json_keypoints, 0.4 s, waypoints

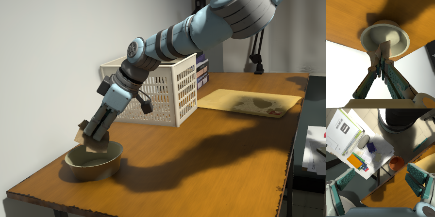R 454 -212 151, 0 0 -100, 0 100 0, 120. L 346 691 107, 35 54 -77, -91 39 -14, 2. Camera -419 757 395, 90 -29 -32, -33 -94 -10
{"right": {"points": [453.8, -211.9, 270.6, 453.9, -281.9, 150.6, 453.9, -141.9, 150.6]}, "left": {"points": [303.4, 626.4, 198.9, 335.5, 695.2, 105.3, 355.6, 686.5, 108.5]}}

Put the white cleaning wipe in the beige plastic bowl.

{"right": {"points": [454.2, -211.7, 270.3, 454.2, -281.8, 150.4, 454.2, -141.8, 150.3]}, "left": {"points": [303.8, 624.9, 148.6, 336.1, 694.3, 55.6, 354.5, 686.3, 58.2]}}
